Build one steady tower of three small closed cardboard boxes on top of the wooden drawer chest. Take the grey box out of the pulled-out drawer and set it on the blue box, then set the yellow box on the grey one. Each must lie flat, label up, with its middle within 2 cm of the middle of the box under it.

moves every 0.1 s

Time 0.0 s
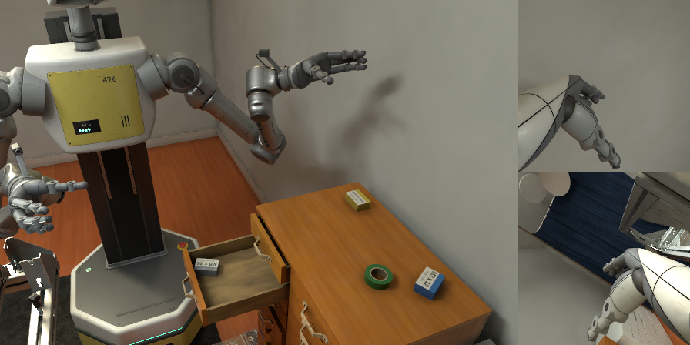C533 R406620409597484484483491402104t509490633i525612635m507613635r489613631e305690470 L553580488563483424427520435104t509510633i525388635m507387635r489387631e509670551

R499500501 L499499501
R499497501 L498497501
R499492501e500492499 L498491501e500493499
R499484500e500484501 L498484500e499485500
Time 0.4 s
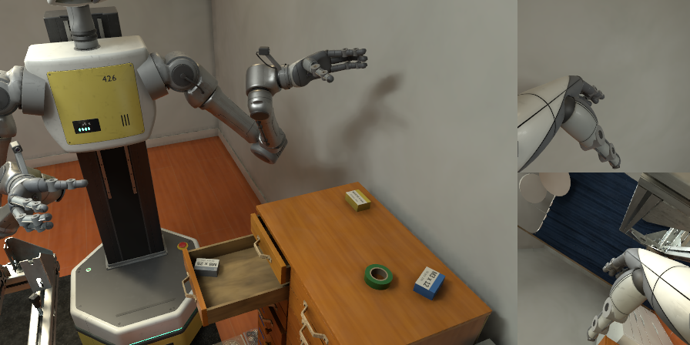C533 R406618409597484484483491402104t509490633i525612635m507613635r489613631e305689470 L553579488563483424427520435104t509510633i525388635m507387635r489387631e510669550

R498477501e500478501 L499477501e500478500
R498473501e501476495 L499472501e503475497
R499473500e501477495 L499472501e504475496
R499475500e501477496 L498474500e502476498
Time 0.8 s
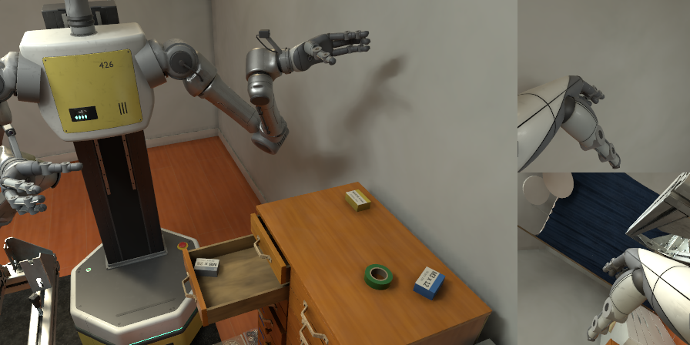C533 R406607409598484485483491402104t509490633i525612635m507613635r489613631e305680468 L553567487563483424427520435104t509510633i525388635m507387635r489387631e511659550

R499477501e500478500 L498477501e500478500
R498477501e500478500 L498477501e500478500
R498479501e500478501 L498478501e499479500
R499480500e500479501 L499478500e499479500
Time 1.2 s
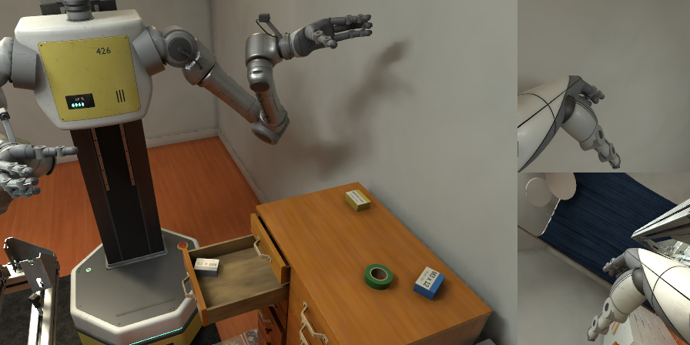C533 R406599409597484485483491402104t509490633i525612635m507613635r489613631e305671468 L553559488563483424427520435104t509510633i525388635m507387635r489387631e511650550

R499479500e500478500 L499478500e499479500
R499478501e500478501 L499478501e499479500
R498482501e499479505 L498482501e496482503
R498490501e499486507 L498489501e495488503
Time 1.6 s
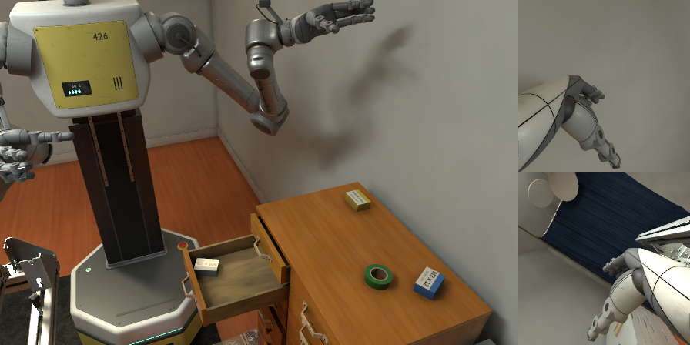C533 R406590409598484484483491402104t509490633i525612635m507613635r489613631e305662469 L553550487563483424427520435104t509510633i525388635m507387635r489387631e510641550

Re499494504
hold
hold
hold
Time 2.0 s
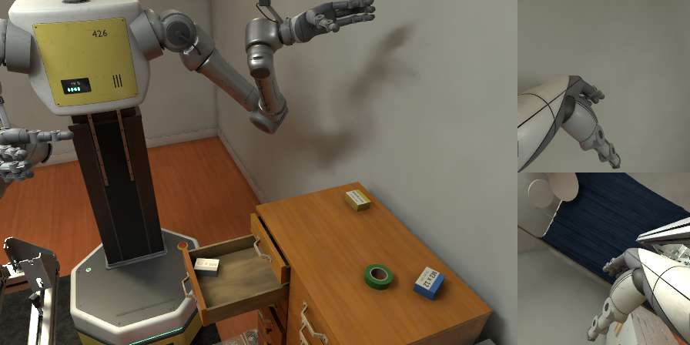C533 R406590409598484484483491402104t509490633i525612635m507613635r489613631e305660471 L554550487563483424427520435104t509510633i525388635m507387635r489387631e509640551

hold
hold
Lr500509501
Lr499540495
Li501500500r500565467
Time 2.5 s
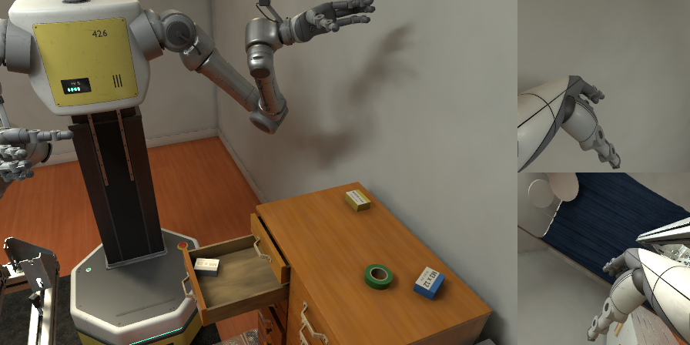C533 R406590409598484484483491402104t509490633i525612635m507613635r489613631e305660470 L553550487563483424427520435104t509510633i525388635m507387635r488404632e509640551

Lr500553446
Lr502524453
Lr501504477
Lr501501493
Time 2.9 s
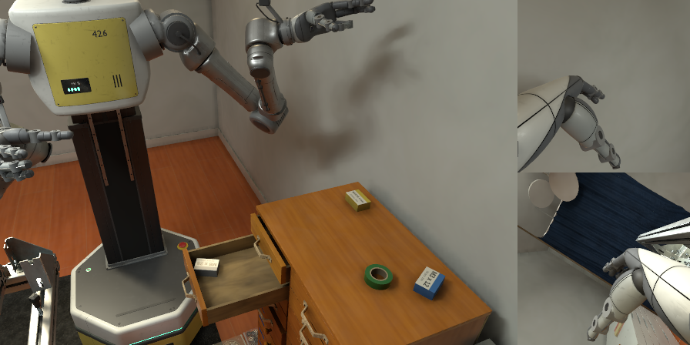C533 R406590409598484484483491402104t509490633i525612635m507613635r489613631e305660470 L553550487563483424427520435104t509510633i526388635m507387635r489457575e509640551

Lr500500495
L498501498501501500500t501495501i500504501m500503500
L497505492504503500500t501491501i500508501m500507500
L496510483509505499500t502489500i500510500m500510500
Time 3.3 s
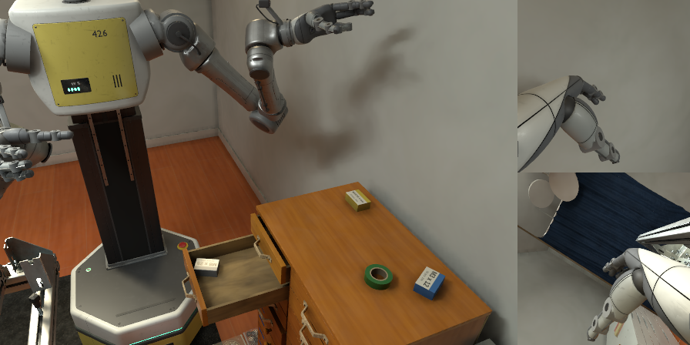C533 R406590409597484484483491402104t509490633i525612635m507613635r489613631e305660470 L553552485561486422425523438093t510503634i526395636m506393635r489457571e509640551

L494515475513507499500t502490500i500510500m500511500e503495512
L493519470515509500500t502491500i500509500m500510500e506492514
L493522467517510500500t501495500i500510500m500510500e507490513
L492523466518510500500t501495500i500503500m500505500e509488512
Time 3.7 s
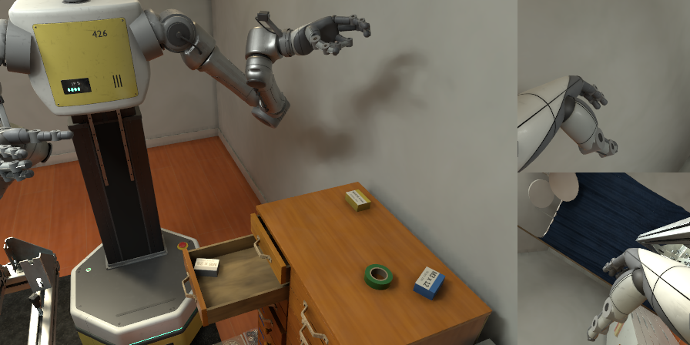C533 R406590409597484484483491402104t509490633i525612635m507613635r489613631e305660470 L550561472551504414419535454070t511493634i526407636m506406635r489457571e511638556

L492523466518510500500t501496500i500503500m500505500e511486510
L491524466517511499500t499500500i500499500m500501500e511484508
L490525467517511499500t500493500i500504500m500504500r500499499
L489526468517512499500t500499500i500500499m500501500r500499500
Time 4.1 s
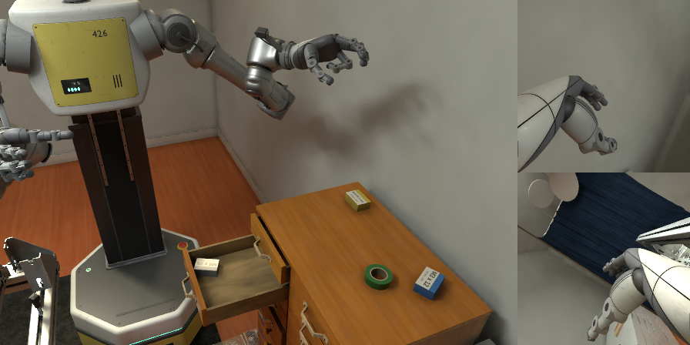C533 R406590409597484484483491402104t509490633i525612635m507613635r489613631e305660470 L547573457538525411414545476062t512488634i526409636m506410635r489456571e515632559

L488526468517512499500t500499500m500501500
L487527470516513498500i500501500r500500501e512482505
L486529471516513497500e512481505
L485530473516513497500e512481504
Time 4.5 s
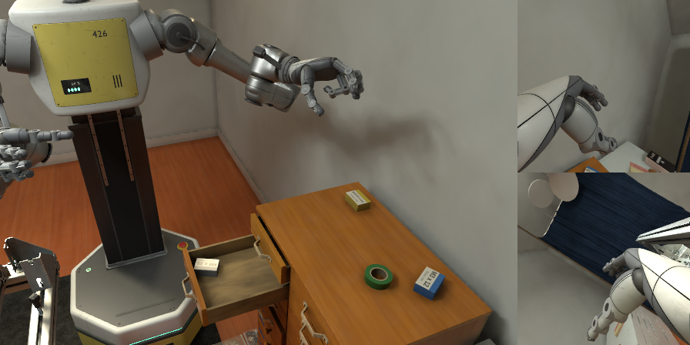C533 R406590409597484484483491402104t509490633i525612635m507613635r489613631e305660470 L541585445524544413414550502062t512488634i526410636m506410635r489456572e519626561

L483531475516513498500
L482532476516513498500
L481532478516513497500
L480532480515514497500e511482498
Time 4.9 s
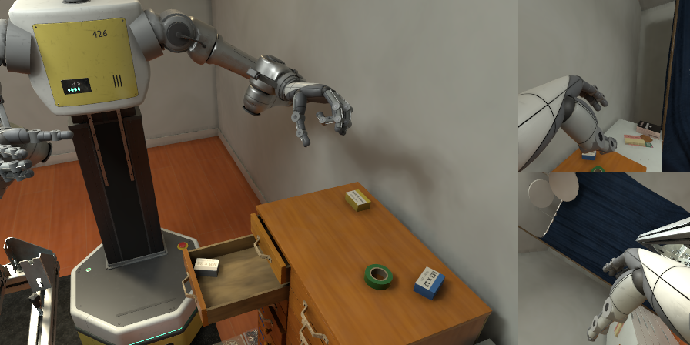C533 R406590409597484484483491402104t509490633i525612635m507613635r489613631e305660470 L534600435511562422418550528062t512488634i526410636m506410635r489456572e524620560

L479534481514515497500e510482498
R499499501 L479535483513515497500e509484497
L478536485513516497500
L477537487514516497500
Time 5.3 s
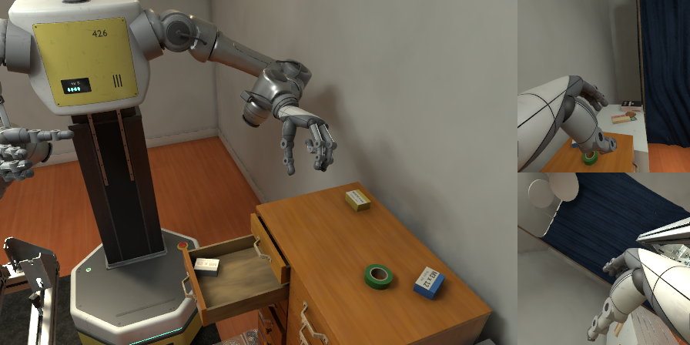C533 R406590409597484484483491402104t509490633i525612635m507613635r489613631e305660470 L526614429500574433428547551062t512488634i526410636m506410635r489456572e527614559

L476536489514516497500
L475537491513516498500
L475538493512516498500
L474539496511517498500
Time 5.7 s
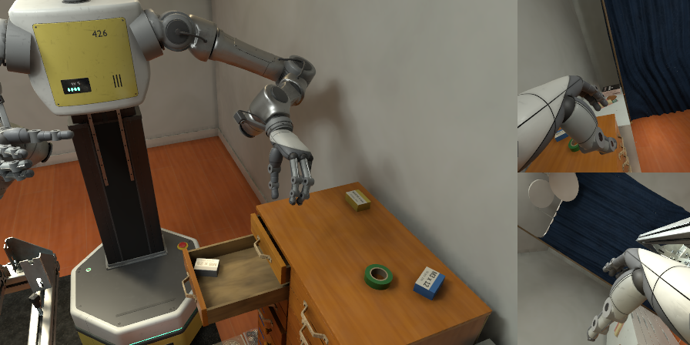C533 R406590409597484484483491402104t509490633i525612635m507613635r489613631e305660470 L515632426489586451445536575062t512488634i526410636m506410635r489456572e530610555

L474538498510517498500e506490490
L474539500510518498500
L474539502511518498500
L473540504510518499500
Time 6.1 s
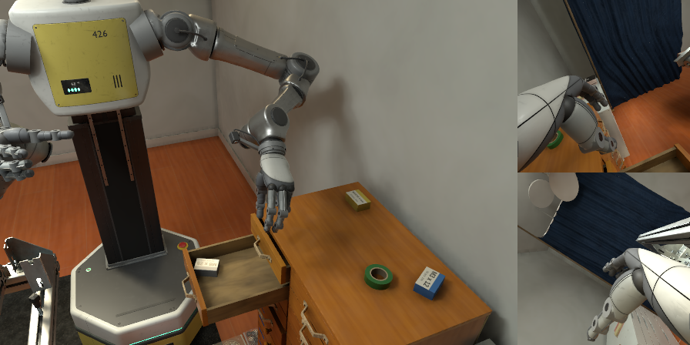C533 R406589409597484484483491402104t509490633i525612635m507613635r489613631e305660470 L504649426482593468467525591062t512488634i526410636m506410635r489456572e532606551

L473540507510518499500
L473541510509518500500
L473540513508518501500
L472541516508519501500
